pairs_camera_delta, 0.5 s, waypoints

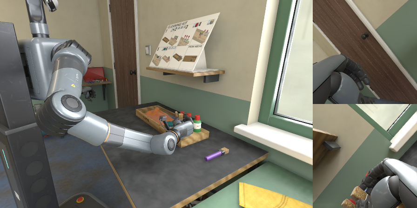R 119 71 801, -5 -29 96, 100 -6 4, 16, tips 17 29 123, 25 61 124, 6 61 124, -13 42 57. L -490 -43 1275, 13 68 72, -20 73 -66, 25, tips 17 -26 123, 25 -67 124, 6 -67 124, -14 -67 121. Camera 417, -1 -96 -29

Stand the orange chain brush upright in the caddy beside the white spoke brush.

R: position x=+0 y=+1 z=+0 grip=+5 thumb thumb_x=+0 thumb_y=-3 thumb_z=+0 index index_x=+0 index_y=+2 index_z=+0 middle middle_x=+0 middle_y=+3 middle_z=+0 ring ring_x=+0 ring_y=+0 ring_z=+0 | L: position x=+0 y=+1 z=+0 grip=-1 thumb thumb_x=+0 thumb_y=+0 thumb_z=+0 index index_x=+1 index_y=-1 index_z=+0 middle middle_x=+0 middle_y=+0 middle_z=+0 ring ring_x=+0 ring_y=+0 ring_z=+0
